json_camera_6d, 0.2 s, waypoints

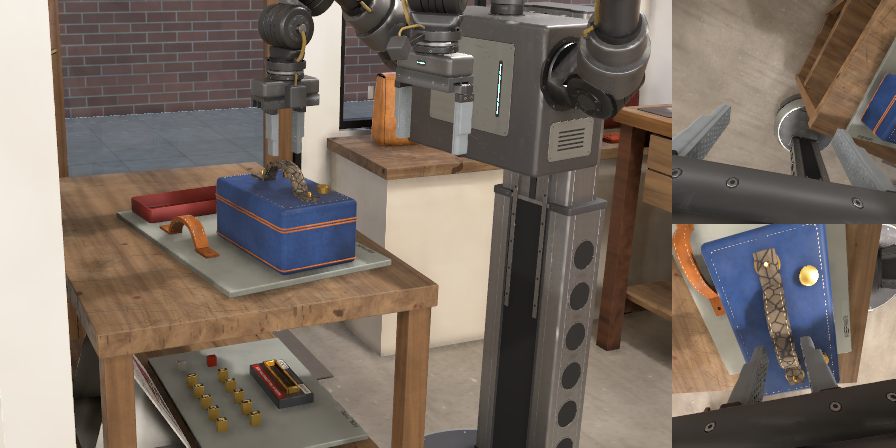R -89 -134 1706, -2 95 30, 84 -14 52, 36. L 134 -123 1381, -2 95 30, -59 -26 77, 110. Base. Camera 586, 2 -95 -30
{"right": {"position": [-0.089, -0.134, 1.706], "rotation": [-0.544, -0.262, 0.797, 0.839, -0.145, 0.524], "gripper": 0.036}, "left": {"position": [0.134, -0.123, 1.381], "rotation": [-0.808, 0.159, -0.568, -0.589, -0.257, 0.766], "gripper": 0.110}, "base": [0.000, 0.000, 0.000]}

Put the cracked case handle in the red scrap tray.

{"right": {"position": [-0.090, -0.113, 1.712], "rotation": [-0.543, -0.263, 0.798, 0.840, -0.144, 0.523], "gripper": 0.036}, "left": {"position": [0.132, -0.124, 1.381], "rotation": [-0.808, 0.159, -0.567, -0.589, -0.256, 0.767], "gripper": 0.110}, "base": [0.000, 0.000, 0.000]}
